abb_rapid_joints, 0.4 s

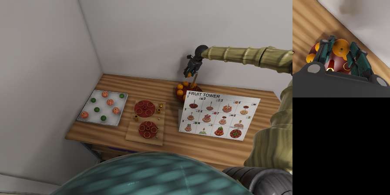R joints 103 61 57 86 92 55 22, 836 -535 171, 25 1 -97, 4 -100 0, 45. Torso joints 774. Base. Head -13 50. Camera 126 -18 818, 63 -14 -76, -22 -98 0
MoveAbsJ [102.8,61.3,57.0,85.6,92.3,55.2,21.8], vmax, fine, tool0;
g_MoveTo 45.3;
Set_torso [773.7];
Set_base [0.0,0.0,0.0];
Set_head [-12.6,49.7];

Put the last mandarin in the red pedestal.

MoveAbsJ [104.1,70.3,56.3,88.5,90.7,56.0,16.8], vmax, fine, tool0;
g_MoveTo 41.4;
Set_torso [772.6];
